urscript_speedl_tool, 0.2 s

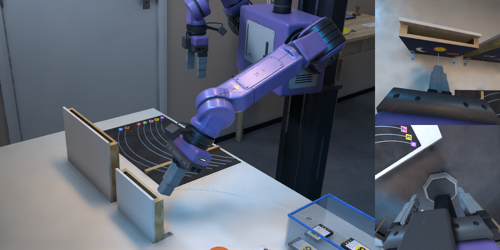R 37 475 1485, 0 100 0, -34 0 94, 94. L -38 550 857, -50 84 -20, -51 -10 85, 0. Camera 613, 1 42 91, 100 -2 0

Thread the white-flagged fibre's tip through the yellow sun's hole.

speedl(in_tool([0.000, 0.000, 0.000, 0.00, 0.00, 0.00]), a=5) # right
rq_move(0) # right
speedl(in_tool([0.000, 0.000, 0.000, 0.00, 0.00, 0.00]), a=5) # left
rq_move(255) # left
